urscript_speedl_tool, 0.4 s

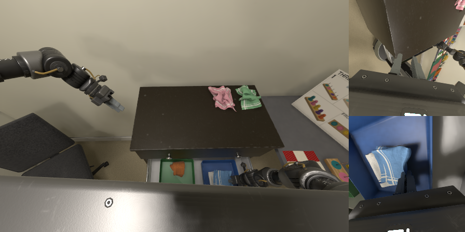R 384 1004 122, -29 96 4, 96 29 6, 3. L -262 517 376, 59 79 -18, 75 -61 -24, 26. Base. Camera 1051, 0 84 54, 100 0 0

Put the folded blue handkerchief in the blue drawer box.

speedl(in_tool([-0.002, 0.000, 0.001, 0.00, 0.00, 0.00]), a=5) # right
rq_move(203) # right
speedl(in_tool([0.000, 0.000, 0.000, 0.00, 0.00, 0.00]), a=5) # left
rq_move(195) # left
set_base([0.000, 0.000, 0.000])
